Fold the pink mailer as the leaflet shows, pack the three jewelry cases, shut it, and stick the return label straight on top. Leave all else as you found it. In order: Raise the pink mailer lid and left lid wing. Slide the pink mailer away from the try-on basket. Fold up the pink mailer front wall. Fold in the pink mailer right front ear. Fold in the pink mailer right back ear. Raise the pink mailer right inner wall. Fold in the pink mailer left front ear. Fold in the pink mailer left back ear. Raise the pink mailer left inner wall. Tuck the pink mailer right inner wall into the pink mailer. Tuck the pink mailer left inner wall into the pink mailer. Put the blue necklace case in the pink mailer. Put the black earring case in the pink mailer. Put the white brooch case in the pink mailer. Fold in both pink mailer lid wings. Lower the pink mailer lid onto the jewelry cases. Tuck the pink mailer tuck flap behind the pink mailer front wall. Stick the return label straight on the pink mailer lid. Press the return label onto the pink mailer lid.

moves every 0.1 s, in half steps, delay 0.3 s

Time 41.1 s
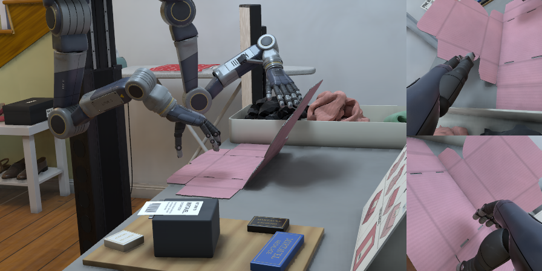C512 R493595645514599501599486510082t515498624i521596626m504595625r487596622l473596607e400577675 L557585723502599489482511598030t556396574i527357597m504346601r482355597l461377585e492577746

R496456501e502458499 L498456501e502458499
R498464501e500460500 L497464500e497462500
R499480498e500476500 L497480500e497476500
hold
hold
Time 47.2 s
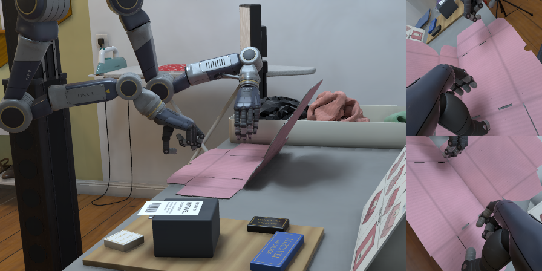C512 R484597641510599501599490505025t516519607i517574607m506543574r490540565l478539559e376560631 L527598685500600500522500597062t515492624i521415626m504414626r487413621l472413610e464563723

R487520515498518501500 L493528472
R485520514498518501500 L499518496
R487518515500516500500 L498516501
R490512513500512500500 L498512501
R494506505
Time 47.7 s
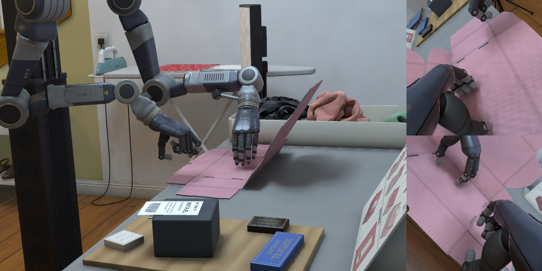C512 R481603644509600499599491488027t516518607i516576608m506543574r490540566l479539560e373557636 L524609669500600501523499597062t515492624i521415626m504414626r487413621l472413610e463563720

hold
hold
hold
Li500499500
R500498500 Lt499500500
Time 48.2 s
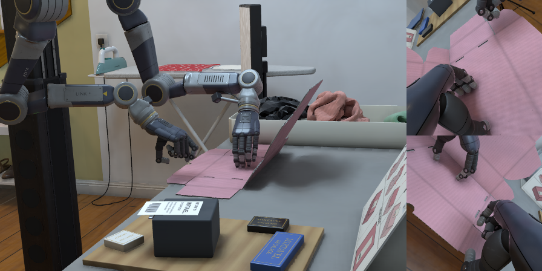C512 R479605646509600498598491481027t516518607i516576608m506543574r490540566l479539560e372556638 L525610669500600500523500597062t515492624i521415626m504415625r487413621l472413610e463563720

R501498502
Lm500499501
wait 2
L492508483
L486508465
L483508455i500497500m500496501
L481508454
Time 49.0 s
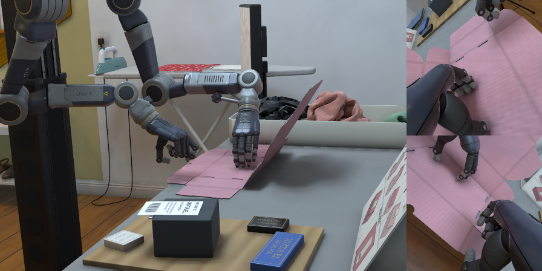C512 R480605647509600498598491481027t516518607i516576608m506543574r490540566l479539560e372557637 L525610669500600500523500597062t515492624i521415626m504415625r487413621l472412610e463563720

L481508454m500494501
L481508456
L481508456i500496500m500493501
L481508456
L480508455t500498500m499493501
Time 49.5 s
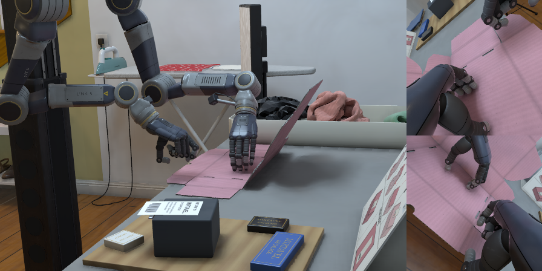C512 R480605647509600498598491481027t516518607i516576608m506543574r490540566l479539560e372557637 L522610659500600500522500597061t514493624i521416625m504417625r487413621l472412610e464563718

L482510458t501498500
L486514473m499493501
L491520489t501497500m500493501
L493522498i500499500
Lm500493501
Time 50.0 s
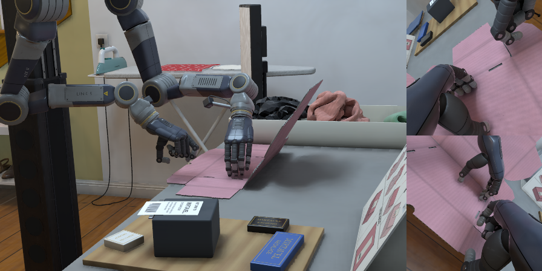C512 R480605647509600498598491481027t516518607i516576608m506543574r490540566l479539560e372557637 L518610647500600500523500597064t515493624i521413625m504416625r487413621l472412610e465563715

Lt501495501
hold
L493516501t501494500
L487484513t501496500i500499500m500496501l500501500
L482448529501496502500t501494500i500503500m500501500
L492434555500484500500t500501500i500501500
